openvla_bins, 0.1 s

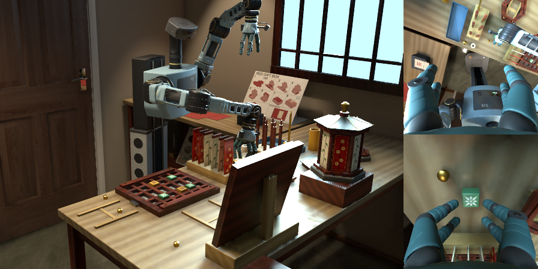R 190 106 2053, -17 97 15, 71 22 -66, 41, tips 18 -28 131, 19 29 131, -19 28 131, -19 -28 131. L 230 -400 2126, -2 95 31, -44 27 -86, 112, tips 19 66 131, 19 -66 131, -19 -66 131, -19 66 131. Base. Camera 765, 2 -95 -30

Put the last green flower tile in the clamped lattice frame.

128 129 129 128 128 128 81 128 130 128 128 124 127 128 124 127 128 133 127 128 128 128 128 128 128 255 128 128 128 128 128 128 128 128 128 128 128 128 128 128 128
